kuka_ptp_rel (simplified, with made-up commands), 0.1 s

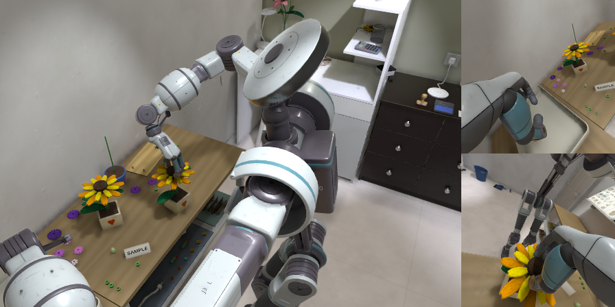R joints 105 49 -112 106 -56 76 77, 503 -184 227, 0 -2 -100, -86 51 -1, 47, tips 22 22 153, 34 89 154, 9 91 154. L joints 110 85 -101 112 91 -50 -3, 603 438 353, 0 0 -100, -87 49 0, 14, tips 24 -34 133, 26 -82 135, 9 -54 93. Torso joints 545. Base. Camera -88 828 1271, 24 -73 -64, -95 -31 0

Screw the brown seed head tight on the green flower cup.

R: PTP_REL {A1 -0.09, A2 2.90, A3 -0.07, A4 1.99, A5 -0.75, A6 -6.32, A7 8.14}
R: GRIP(31.7)
L: PTP_REL {A1 0.01, A2 -0.02, A3 0.00, A4 0.02, A5 -0.04, A6 -0.02, A7 0.05}
